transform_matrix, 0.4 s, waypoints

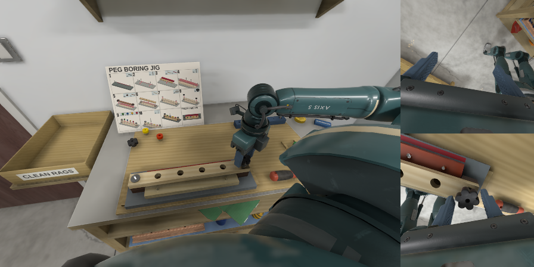R 270 -348 110, 0 0 -100, 8 -100 0, 52. L 271 514 289, 0 0 -100, 0 -100 0, 110. Base. Head -36 42. Camera 97 -49 498, 60 -44 -67, -59 -81 0
right matrix: 0.997 0.078 0.003 0.270 0.078 -0.997 0.002 -0.348 0.003 -0.002 -1.000 0.110; gripper: 0.052
left matrix: 1.000 0.000 0.000 0.271 0.000 -1.000 0.000 0.514 0.000 0.000 -1.000 0.289; gripper: 0.110
base: 0.000 0.000 0.000
head: -0.626 0.731

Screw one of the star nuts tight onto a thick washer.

right matrix: 0.997 0.071 -0.001 0.270 0.071 -0.997 -0.002 -0.348 -0.001 0.002 -1.000 0.110; gripper: 0.009
